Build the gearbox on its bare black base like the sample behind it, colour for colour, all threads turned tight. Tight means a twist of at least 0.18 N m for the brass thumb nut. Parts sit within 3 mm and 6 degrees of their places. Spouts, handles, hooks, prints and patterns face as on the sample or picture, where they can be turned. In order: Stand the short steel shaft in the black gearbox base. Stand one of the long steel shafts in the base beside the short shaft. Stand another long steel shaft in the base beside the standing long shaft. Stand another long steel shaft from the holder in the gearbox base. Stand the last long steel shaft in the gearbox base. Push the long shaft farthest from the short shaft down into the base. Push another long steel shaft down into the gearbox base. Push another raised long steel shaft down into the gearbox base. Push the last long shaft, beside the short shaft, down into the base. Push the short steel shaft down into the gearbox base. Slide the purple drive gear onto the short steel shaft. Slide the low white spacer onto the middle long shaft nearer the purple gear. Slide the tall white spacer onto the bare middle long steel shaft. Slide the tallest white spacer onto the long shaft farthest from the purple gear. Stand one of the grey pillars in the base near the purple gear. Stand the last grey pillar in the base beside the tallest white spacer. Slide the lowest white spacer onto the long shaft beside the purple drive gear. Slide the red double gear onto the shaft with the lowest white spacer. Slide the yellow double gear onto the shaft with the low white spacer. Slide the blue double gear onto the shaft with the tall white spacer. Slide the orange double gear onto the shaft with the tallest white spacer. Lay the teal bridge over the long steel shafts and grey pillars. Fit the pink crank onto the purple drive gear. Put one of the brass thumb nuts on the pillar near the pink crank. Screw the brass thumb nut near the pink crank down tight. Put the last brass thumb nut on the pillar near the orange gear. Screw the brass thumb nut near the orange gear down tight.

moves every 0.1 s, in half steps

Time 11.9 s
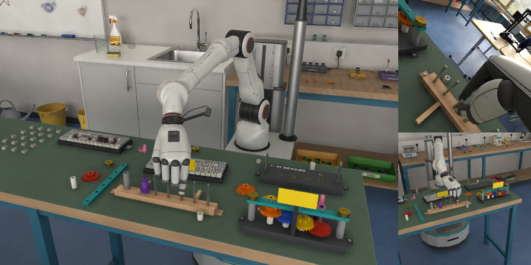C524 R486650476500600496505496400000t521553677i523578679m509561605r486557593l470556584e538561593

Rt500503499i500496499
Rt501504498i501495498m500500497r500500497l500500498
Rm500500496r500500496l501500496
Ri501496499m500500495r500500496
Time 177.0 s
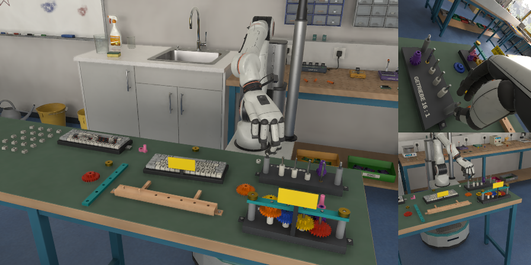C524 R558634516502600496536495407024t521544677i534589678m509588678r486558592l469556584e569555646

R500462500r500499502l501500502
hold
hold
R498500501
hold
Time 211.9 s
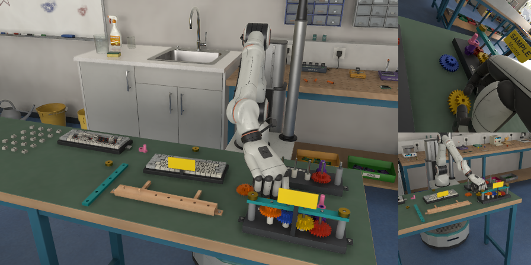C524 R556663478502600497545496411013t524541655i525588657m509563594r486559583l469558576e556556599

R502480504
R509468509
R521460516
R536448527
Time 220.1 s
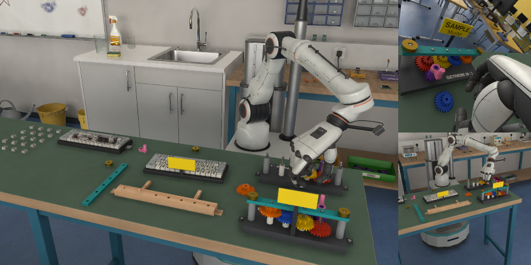C524 R584647473496600499406496465024t524535655i524598656m509562605r486558594l470555584e578563585

R494530479500534500500
R492536479500532500500
R495540485500524500500
R496538493500516500500
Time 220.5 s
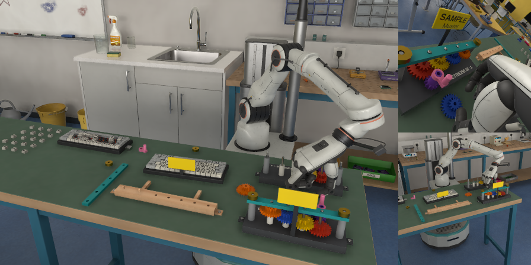C524 R582655468496600500401496488024t524535655i524598656m509562605r486558594l470555584e581571573

R497522499
R498506501
R499498503500500500500
hold
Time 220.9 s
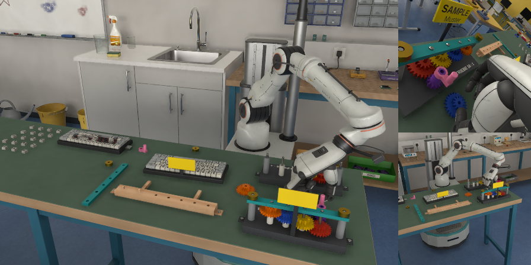C524 R582659468496600500400496492024t524535655i524598656m509562605r486558594l470555584e582573571

hold
R499514503500498500500
R498530501499496498500
R498524501
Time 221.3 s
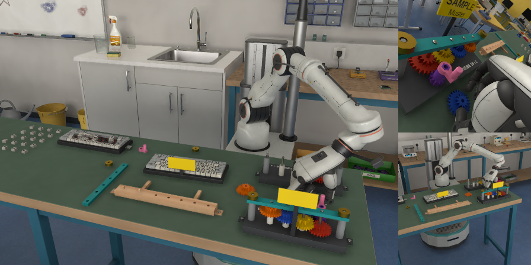C524 R582663468496600500401496490024t524535655i524598656m509562605r486558594l470555584e582573571

hold
R500496504498500501500
hold
hold
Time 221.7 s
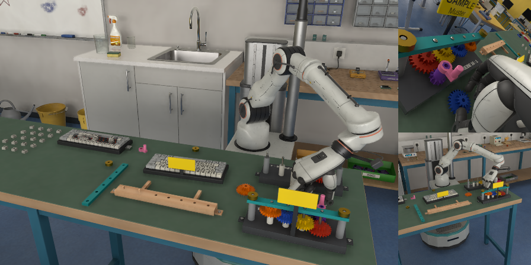C524 R582663468496600499401496490024t524535655i524598656m509562605r486558594l470555584e582573571

R498496501t500503499i500498500
Rt500506500i500495501
R498498501i500495500
Ri501495500
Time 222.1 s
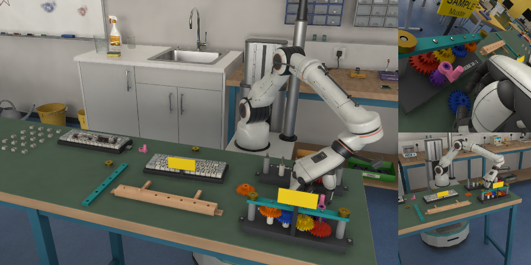C524 R582663468496600499401496490016t524540655i524593657m509562605r486558594l470555584e582573571

Ri501495500
Rt501502500i501495500
Rt500502500i500495500
Rt501503500i500498500
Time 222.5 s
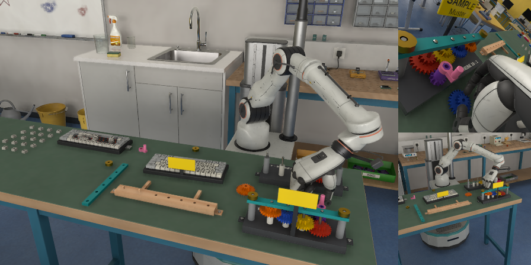C524 R582663468496600499401496490013t524542655i525589657m509562605r486558594l470555584e582573571

Rt500501499i500498499
Rt501503498i501496498m500500496r500500497l501501497
Ri501495497r500500496l501501496
Rt500506498i501493498m500500495r500500496
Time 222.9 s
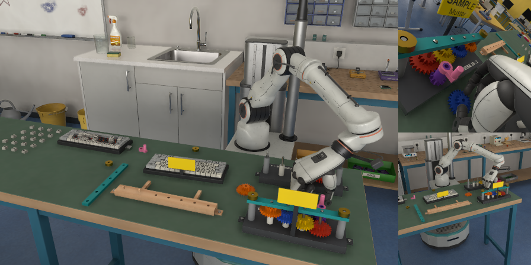C524 R582663468496600499401496490013t525541655i525588657m509562601r486558590l470556581e582573571

R499492503t500505498i501494498m500500495r500500496l501501496
R499484503500498500500t500504499i500496499r500500496
R499476507500490500500m500500496r500501496l500501497
R497468517500478500500m500500496r500501497l500501497
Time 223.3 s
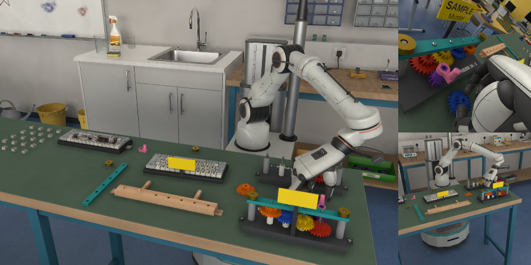C524 R582660468496600500401496484013t524541655i525588657m509562596r486558585l470558577e582572573

R498464523500470500500m500501497r500501497
R499466525500466500500t500505498i501495497m500501498r500501497
R499472525500464500500i501494497m500501497l500501498
R497472526497462499500t500506498r499501497l500501498
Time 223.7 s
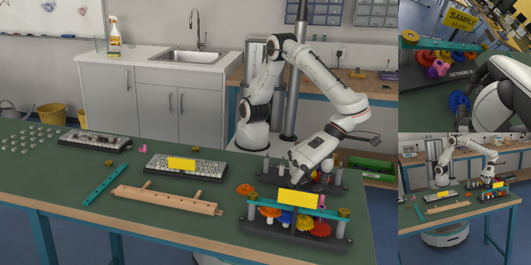C524 R582653473496600499409496459013t524541655i525588657m509563592r486559582l469559574e578563585

R498472528497464499500t500507497i501493497m500500497r499501497l500501498
R498474528500464500500t501508497r499502498
R497474526500464500500
R497474526500464500500m500501499
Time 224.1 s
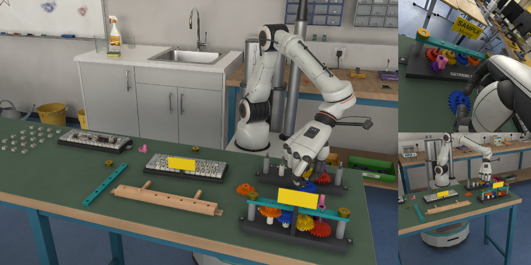C524 R582648479497600497424496435013t524541655i525588657m509563589r485561580l469559573e572557598

R497474526499464498500r500501499
R496476524499464498500
R495474525500464500500
R497474526500464500500
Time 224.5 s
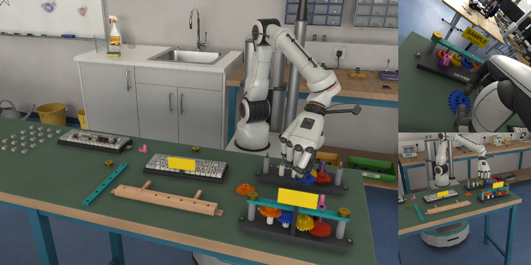C524 R582643484497600497445496416014t524541655i525588657m509564589r486561580l469559573e567553611

R497474526499464498500
R497476526499464498500
R496476524499464498500
R496474524500462500500
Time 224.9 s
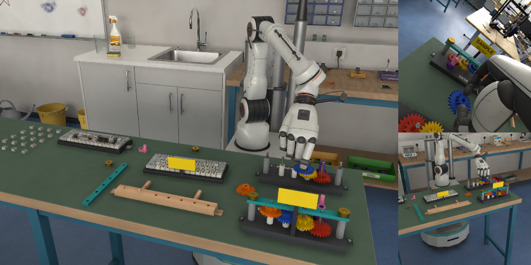C524 R581638489499600496471496404014t524541655i525588657m509564589r486561580l469559573e563552622

R496474524500464500500
R497474526499464498500
R497476526501464497500
R498476523502464499500
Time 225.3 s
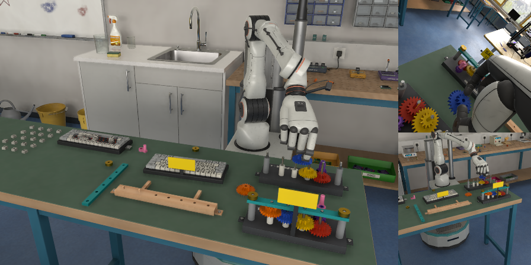C524 R581632494500600496498496400014t524541655i525588657m509564589r486561580l469559573e562552631

R498478523502464499500
R498480523501464497500
R497480526501462497500
R497484526502462499500
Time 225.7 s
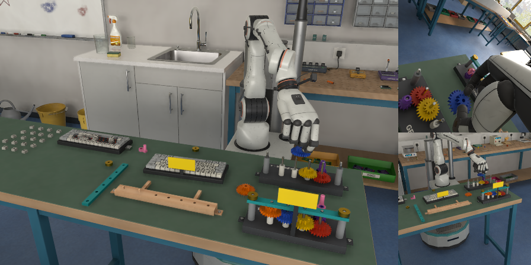C524 R581628499501600496527496404014t524541655i525588657m509564589r486561580l469559573e562552635

R498492523502466499500
R499504521502470499500
R498510514502478499500
hold
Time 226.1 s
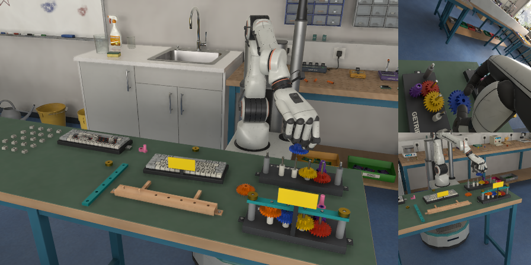C524 R581629502501600496545496411014t524541655i525588657m509564589r486561580l469559573e563552635

hold
R499498503502500499500t500507498l500500499
Rt500504498i501495498
Ri501496498m500499502r500499501l501499501
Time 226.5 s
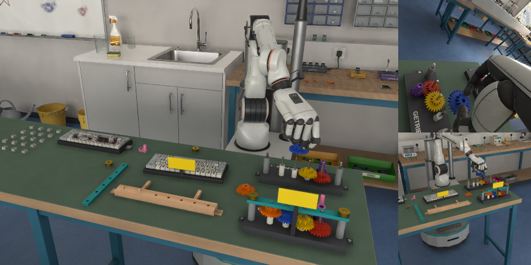C524 R581629503502600497545497411014t524541655i525588657m509564589r486561579l468559572e563552635

R500510509m500499503r500499502l501499502
R500530522501500497500t500504499m500499503r500499503l501499503
R500540527m500499503
R499536521502500499500
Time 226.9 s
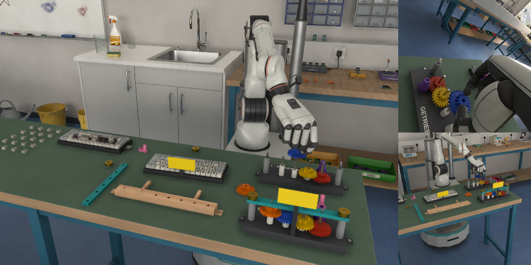C524 R581635507503600498545497411013t524541655i525588657m509563593r486560583l469558575e563553637

R500524513502500499500
hold
R499500503
hold
hold
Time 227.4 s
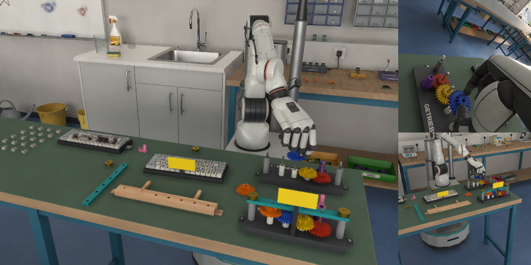C524 R581638508503600498545497411013t524541655i525588657m509562594r486560583l469558575e563553638

R500500500500502500500
R500502500
R500506500
R498510501
